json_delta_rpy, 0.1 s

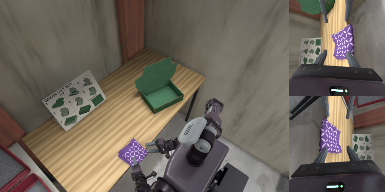R 337 -68 865, 73 52 -44, 46 9 88, 64. L 337 65 866, 73 -53 -44, -47 9 -88, 64. Base. Camera 30 379 2073, 40 -50 -77, -77 -64 1

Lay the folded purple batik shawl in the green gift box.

{"right": {"position": {"x": -8.1, "y": -1.7, "z": -4.7}, "rotation": {"roll": 0.2, "pitch": -2.8, "yaw": -0.6}}, "left": {"position": {"x": -7.9, "y": 2.5, "z": -3.6}, "rotation": {"roll": -0.9, "pitch": -2.9, "yaw": 0.4}}}
